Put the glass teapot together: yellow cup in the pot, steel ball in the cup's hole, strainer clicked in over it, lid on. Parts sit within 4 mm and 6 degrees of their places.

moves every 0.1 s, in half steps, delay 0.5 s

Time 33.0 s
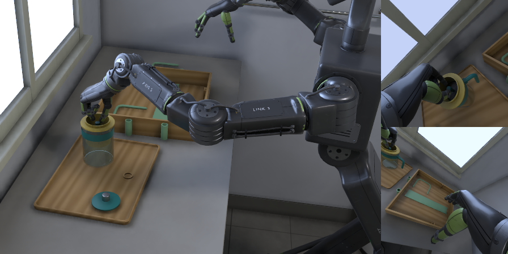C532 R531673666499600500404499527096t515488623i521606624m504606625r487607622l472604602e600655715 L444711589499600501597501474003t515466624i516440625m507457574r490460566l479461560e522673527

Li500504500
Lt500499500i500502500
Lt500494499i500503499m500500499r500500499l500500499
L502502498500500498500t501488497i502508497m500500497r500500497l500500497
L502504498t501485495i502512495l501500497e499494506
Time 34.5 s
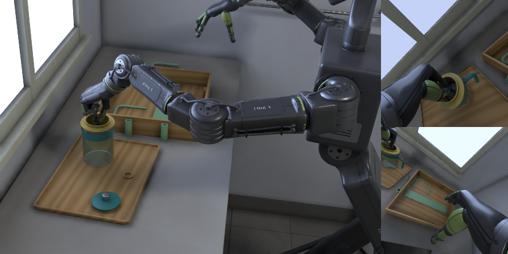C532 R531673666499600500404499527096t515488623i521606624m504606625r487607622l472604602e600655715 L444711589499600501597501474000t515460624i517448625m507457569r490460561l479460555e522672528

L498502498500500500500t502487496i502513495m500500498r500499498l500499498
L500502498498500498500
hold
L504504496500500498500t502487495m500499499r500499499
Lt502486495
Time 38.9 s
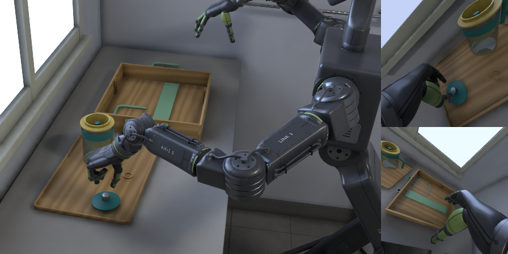C532 R531673666499600500404499527096t515488623i521606624m504606625r487607622l472604602e600655715 L456730539500600501597501474018t515476624i515430626m506457574r490460566l479461560e541680486

L502506500
hold
hold
Lt500496500i500505500
hold
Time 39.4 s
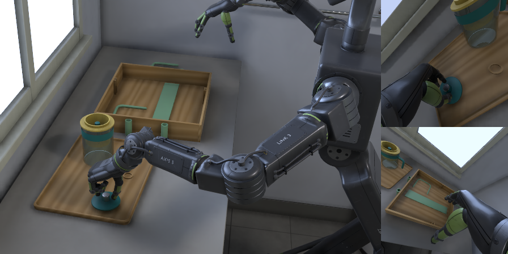C532 R531673666499600500404499527096t515488623i521606624m504606625r487607622l472604602e600655715 L456740539500600501596500474018t515476624i515430626m506456574r490460566l479461560e541683486

Lt500496500i500505500
Lt500496500i500506500
Li500505500
Lt500497500i500506500
Lt500498500i500504499
Lt501494498i501508497m500500498r500500499l500500498
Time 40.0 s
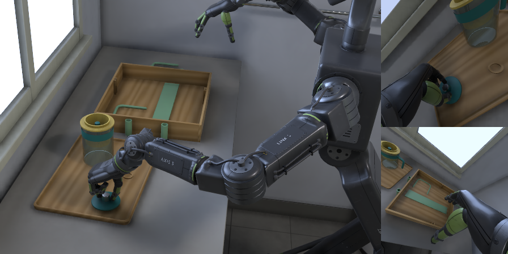C532 R531673666499600500404499527096t515488623i521606624m504606625r487607622l472604602e600655715 L456741539500600501596500474014t515473624i515433626m506457574r490460566l479461560e541683487

Lt501489497i502511496m500500497r500500497
Lt501488496l501500497
L502496500t501487497i502511497m500500497r500500497
L502486500m500500497r500500497l501499498
L502472500t501488497m500500497r500500497l500500498
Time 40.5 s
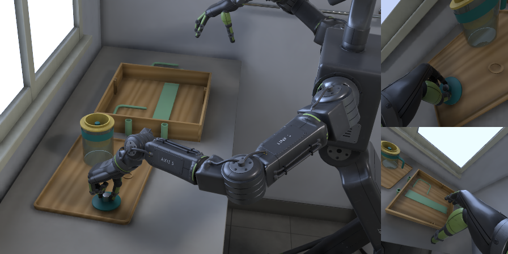C532 R531673666499600500404499527096t515488623i521606624m504606625r487607622l472604602e600655715 L456741539500600501597500474009t515471625i515438626m506457574r490460566l479461560e541683487

L502448502m500500497r500500497l500500498
L502424504
L501404508m500500497r500499497l500499498
L499396514
L496396526m500500497l500499498
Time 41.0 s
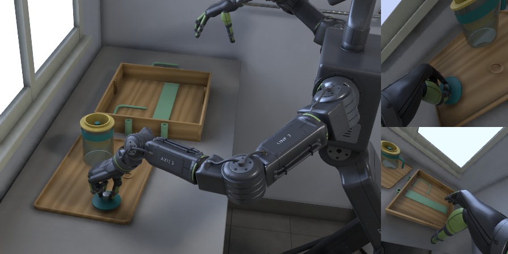C532 R531673666499600500404499527096t515488623i521606624m504606625r487607622l472604602e600655715 L456740539500600501597500474008t515470624i516439626m506456569r490460561l479460556e541683486

L492404543500500500500m500499498r499499499e471468531
L488418563e460466548
L485434580
L480458594m500500499r500498499l500499499
L479478600
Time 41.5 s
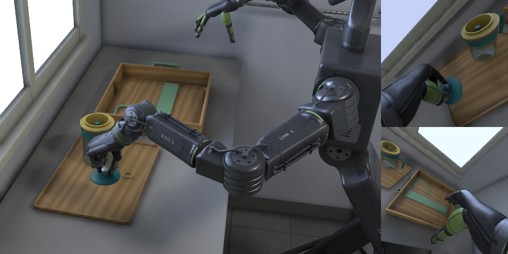C532 R531673666499600500404499527096t515488623i521606624m504606625r487607622l472604602e600655715 L456718541499600501597501474008t515470624i516439626m506456565r491459557l479459553e540677486

L479492602
L479496600
L482500594
L485500582
L487498559
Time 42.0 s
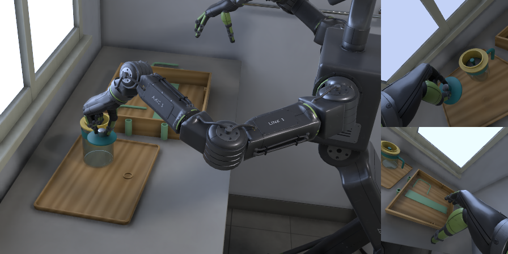C532 R531673666499600500404499527096t515488623i521606624m504606625r487607622l472604602e600655715 L451701561500600501597500474008t515470624i516439626m506455563r490458556l478458551e530670499

L491498539
L497498516
hold
L502498496
hold
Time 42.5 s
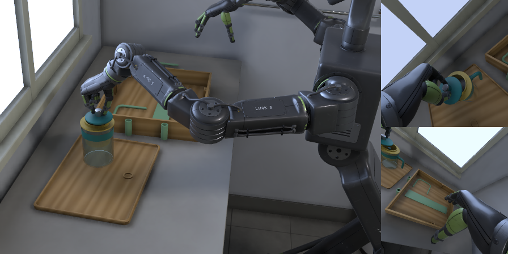C532 R531674666499600500404499527096t515488623i521606624m504606625r487607622l472604602e600655715 L446701584500600501597500474008t515470624i516439626m506455563r490457556l478458551e522668522

hold
L502502498
L500508498
L500510496
L500508498t502489497
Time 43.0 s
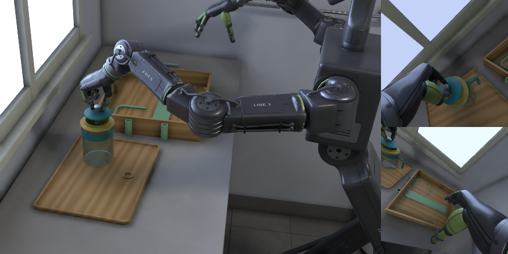C532 R531673666499600500404499527096t515488623i521606624m504606625r487607622l472604602e600655715 L444701589499600501597501474008t515470624i516439626m506455563r490457556l478458551e521668528

L500508498
L502508498
L504508498
L502508498
L502510498
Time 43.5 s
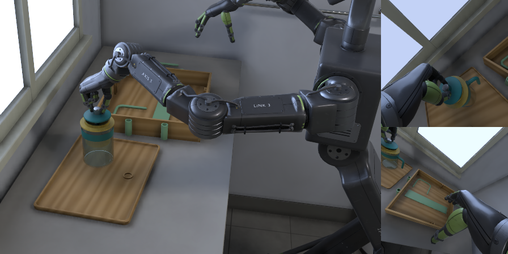C532 R531673667499600500404499527096t515488623i521606624m504606625r487607622l472604602e600655715 L444703589500600501597501474008t515470624i516439626m506455563r490457556l478458551e521669528

L502514498
L502516498e500498500
L502518498e502504500
L502518498e500510504
L504524498e500508502
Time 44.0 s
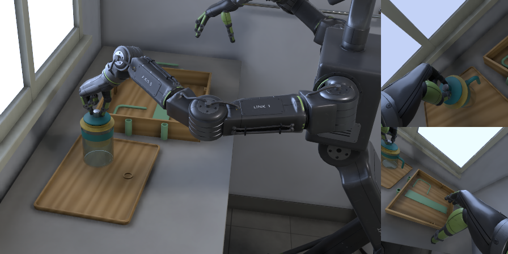C532 R531673666499600500404499527096t515488623i521606624m504606625r487607622l472604602e600655715 L444705589499600501597501474008t515470624i516439626m506455563r490457556l478458551e521670528

L504528498e500510502
L504532498
L504538498
L504542496
L504548496
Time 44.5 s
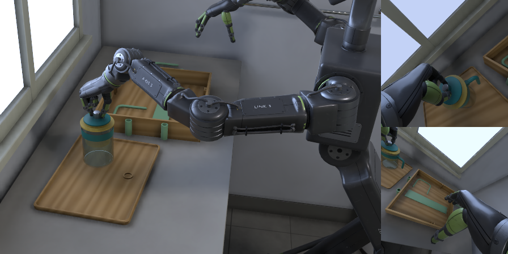C532 R531673666499600500404499527096t515488623i521606624m504606625r487607622l472604602e600655715 L444707589498600502597502474008t515470624i516439626m506455563r490457556l478458551e521670528

L498500498500500500500
hold
hold
L504502498
hold
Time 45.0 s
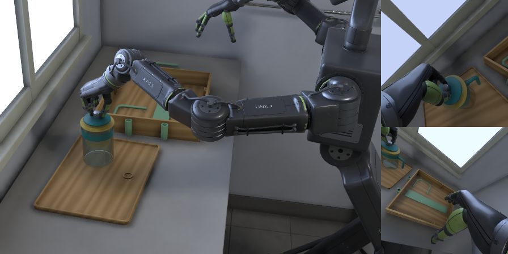C532 R532673666499600500404499527096t515488623i521606624m504606625r487607622l472604602e600655715 L444707589497600502597503474008t515470624i516439626m506455563r490457556l478458551e522670528

hold
L502500500
L502498500
hold
hold
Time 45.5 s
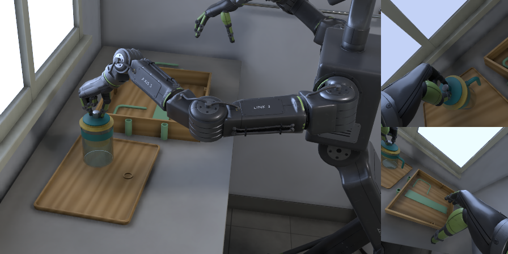C532 R531673666499600500404499527096t515488623i521606624m504606625r487607622l472604602e600655715 L443706589497600502597503474009t515471624i516440626m506455562r490457556l478458551e522670527

L502498498t501491498i501508497
Lt500497499i500503499
Lt500501500i500499500
Lt500503500i500497500
Lt500505500i500495500
Lt500515500i499483500m500501505r500502504l500502503
Lt500511500i499485500m500501504r500501503l500501503
Lt500506500i500491500m500500506r500502506l501502506
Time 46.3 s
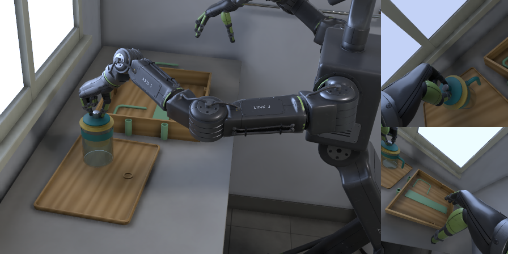C532 R531673666499600500404499527096t515488623i521606624m504606625r487607622l472604602e600655715 L443706589497600502597503474009t515471624i516440625m506455562r490457556l478458551e522670527

Li500498500m500500506r500500504l500500503
Lm500500506r500500504l500500503
Lm500500504r500500502l500500502
Lr500500502
L502496500m500500501r500500502
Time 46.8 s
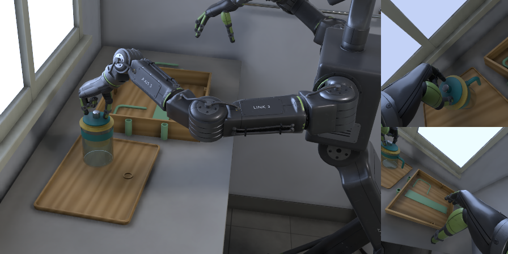C532 R531673666499600500404499527096t515488623i521606624m504606625r487607622l472604602e600655715 L443706589497600502597503474030t515485624i515423626m506456567r490458559l478459554e522670527

L502488500l501500501
L504474498r500501501
L506452497r500501501
L510434497l500501501
L525422492
L541420486
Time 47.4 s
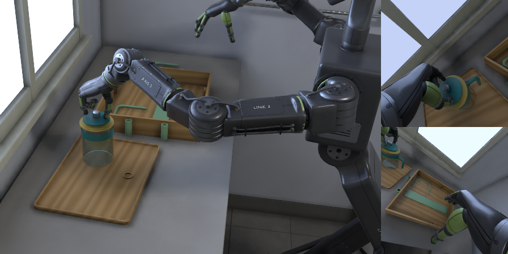C532 R531673666499600500404499527096t515488623i521606624m504606625r487607622l472604602e600655715 L443706589497600502597503474031t515485624i515422626m506456574r490459565l478460558e522670527

L557434481e505472463
L564452480e508478455
L557468481
L541478488
L522494494
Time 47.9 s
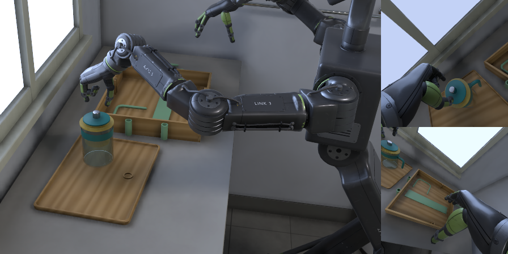C532 R531673667499600500404499527096t515488623i521606624m504606625r487607622l472604602e600655715 L445693589497600502597503474031t515485624i515422626m506456574r490460566l479461560e521665526

hold
hold
hold
hold
hold
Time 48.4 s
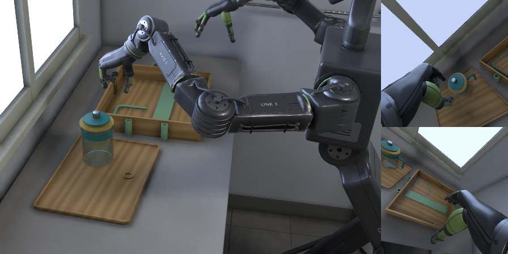C532 R531673666499600500404499527096t515488623i521606624m504606625r487607622l472604602e600654715 L459681585497600502597504474031t515485624i515422626m506456574r490460566l479461560e523660516

L504498498
L504498496
L502498496
hold
hold
hold
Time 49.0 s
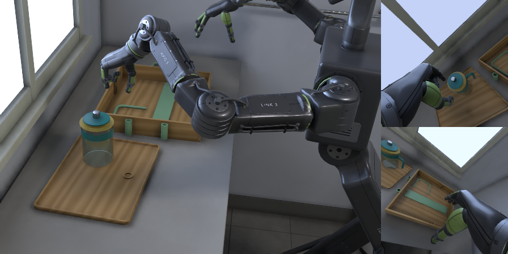C532 R531673666499600500404499527096t515488623i521606624m504606625r487607622l472604602e600654715 L460681585497600502597503474031t515485624i515422626m506456574r490460566l479461560e523660516

hold
hold
hold
hold
hold
